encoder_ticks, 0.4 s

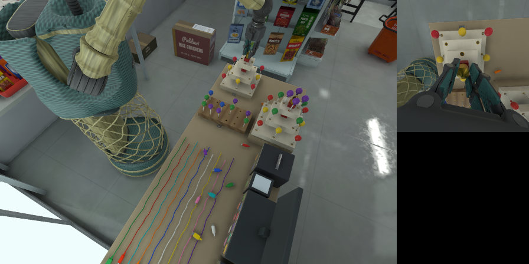R joints 140 -15 10 81 6 -57 155, 827 23 1051, 0 0 -100, 63 -78 0, 24. Torso joints 601. Base. Camera 456 -845 1704, 6 51 -86, 100 -9 2
3645,1878,2158,2974,2120,1398,3807,24,601,0,0,2048

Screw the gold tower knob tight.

3647,1878,2158,2974,2121,1396,3807,35,601,0,0,2048
